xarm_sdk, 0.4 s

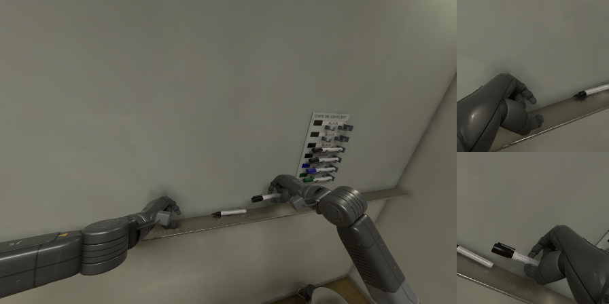R 605 -328 915, 53 16 -84, 85 -4 53, 4, tips 15 33 124, 16 59 125, 7 44 67, -10 42 59, -21 41 54. L 629 -9 856, 31 -53 -79, -93 1 -37, 12, tips 15 -27 124, 16 -66 126, 6 -43 74, -10 -40 66, -21 -39 60. Base. Head -17 6. Camera 225 -28 1232, 89 -29 -35, -28 -96 8
right.set_servo_cartesian([604.8, -328.3, 915.1, 147.7, -8.9, 92.7])
right.set_gripper_position(35)
right.move_thumb(14.6, 32.7, 124.2)
right.move_index(15.9, 59.0, 125.4)
right.move_middle(6.7, 44.4, 66.5)
right.move_ring(-10.2, 42.1, 59.2)
right.move_little(-21.5, 40.6, 53.5)
left.set_servo_cartesian([628.9, -8.6, 855.6, -155.0, -29.0, -103.6])
left.set_gripper_position(110)
left.move_thumb(15.0, -27.2, 124.4)
left.move_index(15.5, -66.1, 125.8)
left.move_middle(5.9, -43.2, 74.1)
left.move_ring(-10.1, -39.9, 66.0)
left.move_little(-21.1, -38.9, 59.7)
base.move(0.0, 0.0, 0.0)
head.move(-17.2, 5.8)

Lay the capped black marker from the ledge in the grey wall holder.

right.set_servo_cartesian([589.2, -401.6, 977.4, 138.2, -8.7, 93.4])
right.set_gripper_position(0)
right.move_thumb(14.9, 38.0, 123.0)
right.move_index(15.9, 53.8, 124.5)
right.move_middle(6.7, 44.3, 66.5)
right.move_little(-21.0, 40.6, 53.6)
left.set_servo_cartesian([628.9, -8.6, 855.5, -155.0, -29.0, -103.6])
left.set_gripper_position(114)
left.move_thumb(14.8, -27.5, 124.3)
left.move_index(15.3, -66.2, 125.8)
left.move_middle(5.8, -43.3, 74.2)
left.move_little(-20.8, -38.8, 59.7)
base.move(0.0, 0.2, 0.0)
